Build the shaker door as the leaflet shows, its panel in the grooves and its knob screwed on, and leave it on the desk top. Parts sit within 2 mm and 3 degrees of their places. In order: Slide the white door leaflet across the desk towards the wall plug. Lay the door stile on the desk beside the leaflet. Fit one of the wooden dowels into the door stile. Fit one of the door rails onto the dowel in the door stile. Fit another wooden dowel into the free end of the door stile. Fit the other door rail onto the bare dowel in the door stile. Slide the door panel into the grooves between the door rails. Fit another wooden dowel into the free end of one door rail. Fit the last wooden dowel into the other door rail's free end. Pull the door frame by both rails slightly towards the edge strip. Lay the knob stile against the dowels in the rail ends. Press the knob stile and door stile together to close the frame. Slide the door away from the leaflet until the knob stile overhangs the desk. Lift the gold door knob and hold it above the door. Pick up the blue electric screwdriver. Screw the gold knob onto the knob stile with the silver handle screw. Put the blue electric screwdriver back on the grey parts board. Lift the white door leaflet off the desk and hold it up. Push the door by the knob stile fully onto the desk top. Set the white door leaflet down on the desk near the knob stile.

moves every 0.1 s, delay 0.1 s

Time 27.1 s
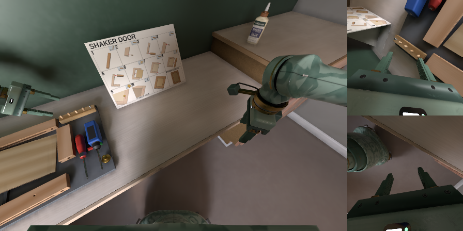C553 R560596303500600500537500593066e625545271 L377606341557577528439562451066e376572260 E500553

L474503481510525520500e497500492
L474503480509526519500
L473504480508527519500
L473504480506528518500
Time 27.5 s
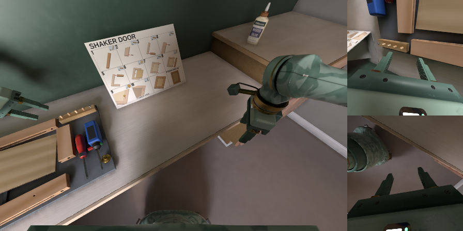C553 R560596303500600500537500593066e625545271 L366607333542588522412546487066e375571257 E500553

L473503480505528518500
L473503480504528517500
L473503480502529516500
L472503479501530515500
